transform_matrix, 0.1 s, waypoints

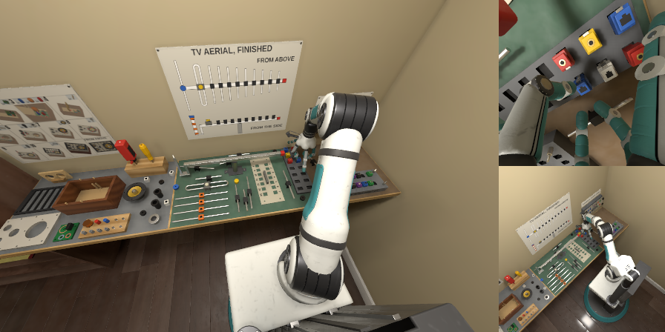R 589 -263 69, -1 0 -100, -3 -100 0, 36, tips 0 -26 147, 109 -35 133, 15 21 147, -15 21 146, -111 -36 131. Base. Camera 19 168 758, 63 -15 -77, -23 -97 0
matrix: 0.999 -0.031 -0.006 0.589 -0.031 -1.000 0.001 -0.263 -0.007 -0.001 -1.000 0.069; gripper: 0.036; thumb: 0.000 -0.026 0.147; index: 0.109 -0.035 0.133; middle: 0.015 0.021 0.147; ring: -0.015 0.021 0.146; little: -0.111 -0.036 0.131
base: 0.000 0.000 0.000

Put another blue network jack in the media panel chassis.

matrix: 0.998 -0.069 0.000 0.593 -0.069 -0.998 0.000 -0.261 0.000 0.000 -1.000 0.069; index: 0.113 -0.036 0.129; middle: 0.015 0.021 0.146; little: -0.113 -0.037 0.128
